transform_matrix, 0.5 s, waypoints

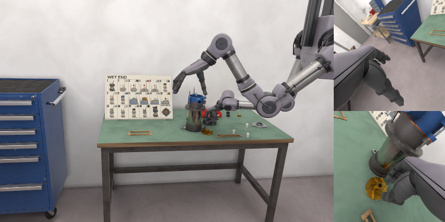R 501 -315 73, 0 0 -100, 76 -65 0, 35, tips 15 22 124, 23 72 125, 5 72 125, -11 40 66, -27 38 59. L 590 285 412, 0 0 -100, -100 0 0, 96, tips 15 12 123, 26 -105 124, 5 -106 125, -16 -106 122, -40 -102 103. Base. Camera 493 1326 653, 17 -94 -30, -98 -19 4
right matrix: 0.648 0.762 -0.003 0.501 0.762 -0.648 0.000 -0.315 -0.002 -0.002 -1.000 0.073; gripper: 0.035; thumb: 0.015 0.022 0.124; index: 0.023 0.072 0.125; middle: 0.005 0.072 0.125; ring: -0.011 0.040 0.066; little: -0.027 0.038 0.059
left matrix: 0.000 -1.000 0.000 0.590 -1.000 0.000 0.000 0.285 0.000 0.000 -1.000 0.412; gripper: 0.096; thumb: 0.015 0.012 0.123; index: 0.026 -0.105 0.124; middle: 0.005 -0.106 0.125; ring: -0.016 -0.106 0.122; little: -0.040 -0.102 0.103
base: 0.000 0.000 0.000

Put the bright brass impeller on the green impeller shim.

right matrix: 0.649 0.761 0.002 0.516 0.761 -0.649 0.000 -0.316 0.001 0.001 -1.000 0.030; ring: -0.011 0.040 0.067
left matrix: 0.000 -1.000 0.000 0.590 -1.000 0.000 -0.001 0.285 0.001 0.000 -1.000 0.412
